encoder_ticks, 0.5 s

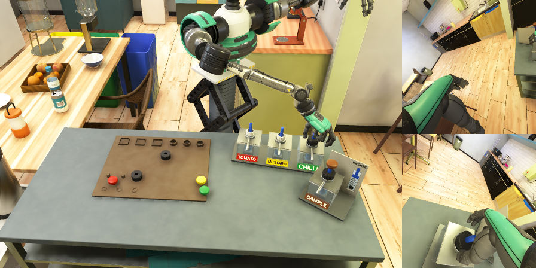R joints 104 31 -119 80 83 -37 37, 613 -97 133, -2 2 -100, 93 36 -1, 71, tips 15 3 124, 24 90 125, 6 90 125, -10 40 66, -21 39 60. L joints 110 86 -61 109 92 -100 23, 381 400 464, 0 0 -100, -100 0 0, 96, tips 15 12 123, 21 -106 124, 4 -106 125, -13 -107 122, -28 -104 102. Torso joints 339. Base. Camera 1083 -1080 985, -59 49 -64, 65 76 -1
3228,2398,692,2961,2995,1633,2472,71,15,3,124,24,90,125,6,90,125,-10,40,66,-21,39,60,3302,3026,1350,3284,3093,915,2304,96,15,12,123,21,-106,124,4,-106,125,-13,-107,122,-28,-104,102,339,0,0,2048

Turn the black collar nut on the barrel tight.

3201,2308,716,2844,3047,1619,2427,71,14,3,124,24,90,125,6,90,125,-10,41,65,-22,39,59,3306,3019,1353,3277,3092,909,2303,96,15,12,123,21,-106,124,4,-106,125,-13,-107,122,-28,-104,102,335,0,0,2048
